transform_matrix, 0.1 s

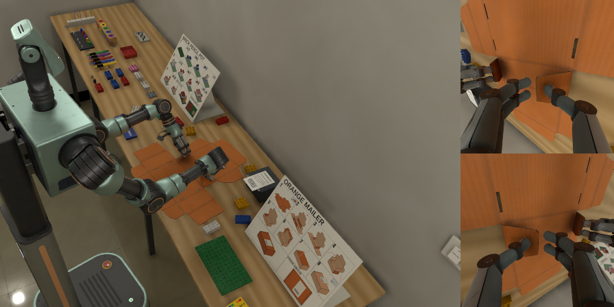R 591 -75 821, 12 53 -84, -7 85 52, 21, tips 0 -20 146, 12 18 147, -12 18 147. L 592 71 821, 12 -53 -84, 7 85 -52, 20, tips 0 20 146, 12 -18 147, -12 -18 147. Base. Camera -194 -1079 2158, 49 53 -69, 77 -63 6
right matrix: -0.991 -0.067 0.120 0.591 0.006 0.850 0.527 -0.075 -0.137 0.523 -0.841 0.821; gripper: 0.021; thumb: 0.000 -0.020 0.146; index: 0.012 0.018 0.147; middle: -0.012 0.018 0.147
left matrix: -0.990 0.073 0.122 0.592 -0.003 0.849 -0.528 0.071 -0.142 -0.523 -0.841 0.821; gripper: 0.020; thumb: 0.000 0.020 0.146; index: 0.012 -0.018 0.147; middle: -0.012 -0.018 0.147
base: 0.000 0.000 0.000

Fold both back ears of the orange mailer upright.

right matrix: -0.990 -0.083 0.111 0.592 0.000 0.801 0.598 -0.063 -0.139 0.592 -0.794 0.808; gripper: 0.019; thumb: 0.000 -0.018 0.145
left matrix: -0.990 0.085 0.116 0.591 -0.002 0.802 -0.597 0.058 -0.144 -0.591 -0.793 0.807; thumb: 0.000 0.019 0.146; index: 0.012 -0.018 0.146; middle: -0.012 -0.018 0.146
